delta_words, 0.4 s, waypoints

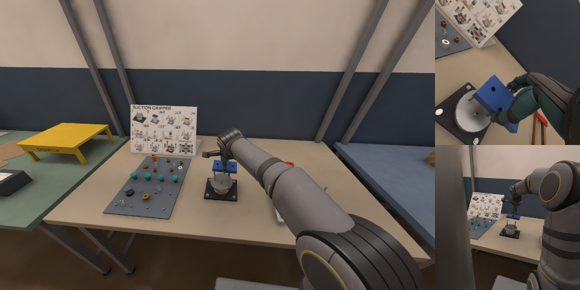R 33 418 457, -1 100 -1, 9 1 100, 50, tips 13 6 105, 18 69 105, 3 69 106. Base. Camera 563, 0 57 82, 100 0 0

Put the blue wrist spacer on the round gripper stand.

R left 12 down 13 near 2 tipaway 0 close 15t501523497i500486498m500491498 B500500500
